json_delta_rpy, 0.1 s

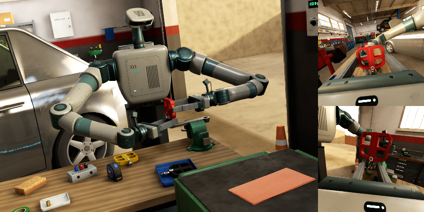R 497 48 963, -50 87 1, 87 50 1, 39. L 499 51 1026, 14 -99 0, -99 -14 0, 99. Base. Camera 2030 -234 1398, -96 15 -22, 18 97 -13

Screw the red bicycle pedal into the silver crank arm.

{"right": {"position": {"x": 0.0, "y": -0.3, "z": -1.3}, "rotation": {"roll": -0.1, "pitch": -0.5, "yaw": 4.2}}, "left": {"position": {"x": 0.2, "y": 0.5, "z": -0.1}, "grip": 0.70}}
